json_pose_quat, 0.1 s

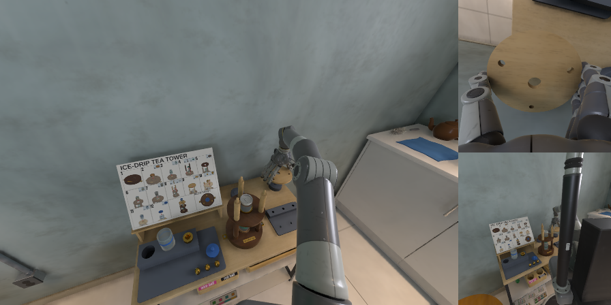R 798 -50 117, 0 1 -100, -55 84 1, 152, tips 0 -98 173, 30 91 177, 0 96 175, -30 92 177. Base. Camera 27 167 811, 81 9 -58, 12 -99 0
{"arm": {"position": [0.798, -0.050, 0.117], "rotation": [0.000, 0.285, -0.959, -0.004], "gripper": 0.152, "thumb": [0.000, -0.098, 0.173], "index": [0.030, 0.091, 0.177], "middle": [0.000, 0.096, 0.175], "ring": [-0.030, 0.092, 0.177]}, "base": [0.000, 0.000, 0.000]}

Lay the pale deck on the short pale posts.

{"arm": {"position": [0.798, -0.050, 0.161], "rotation": [0.000, 0.280, -0.960, -0.004], "thumb": [0.000, -0.081, 0.179], "index": [0.030, 0.084, 0.180], "middle": [0.000, 0.085, 0.179], "ring": [-0.030, 0.084, 0.180]}}
